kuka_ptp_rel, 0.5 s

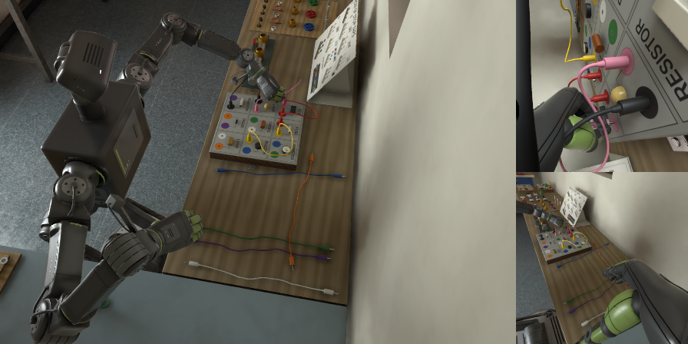R joints 72 74 -24 106 -52 97 -163, 322 -278 378, -31 38 -87, 77 64 1, 96, tips 15 -12 123, 21 106 124, 4 106 125, -13 107 122, -28 104 102. L joints 56 88 -79 86 154 -26 -140, 500 519 65, 71 27 -65, -34 94 1, 0, tips 9 -47 121, 19 -42 121, 6 -45 63, -10 -43 56, -22 -42 51. Torso joints 397. Base. Camera 588 -704 1247, -8 58 -81, 98 18 2

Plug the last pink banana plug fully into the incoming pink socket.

L: PTP_REL {A1 -0.63, A2 1.61, A3 -0.16, A4 1.42, A5 1.95, A6 0.17, A7 -1.77}
L: SET_index({index_x -0.2, index_y -1.3, index_z 0.5})
SET_base({forward 0.1, left -0.1, turn_left -0.05})
